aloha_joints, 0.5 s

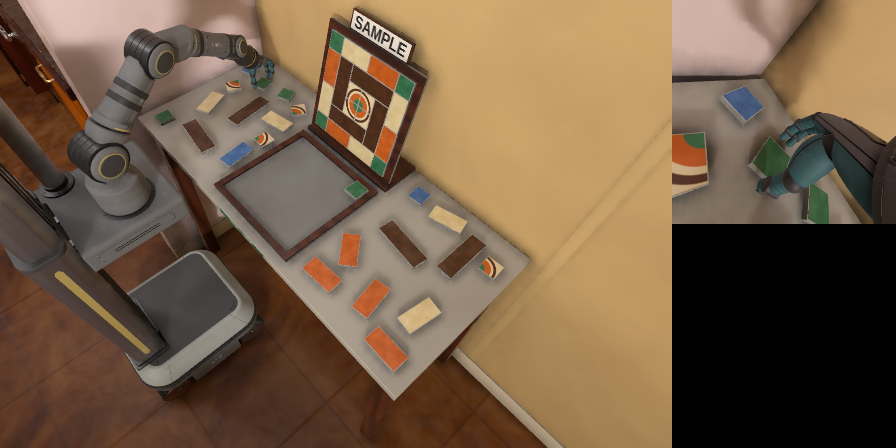R joints -9 48 11 77 -21 20 16, 630 179 25, 0 0 -100, 96 26 0, 58, tips 13 4 105, 18 75 105, 3 75 105. Torso joints 505. Base. Camera 5 -883 960, 38 41 -83, 75 -67 1
[-0.159, 0.832, 0.187, 1.343, -0.367, 0.342, 0.278, 0.72, 0.013, 0.004, 0.105, 0.018, 0.075, 0.105, 0.003, 0.075, 0.105, 0.505, 0.000, 0.000, 0.000]

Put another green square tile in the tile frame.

[-0.166, 0.854, 0.175, 1.342, -0.370, 0.319, 0.285, 0.36, 0.013, 0.017, 0.105, 0.018, 0.061, 0.105, 0.003, 0.061, 0.105, 0.505, 0.000, 0.000, 0.000]
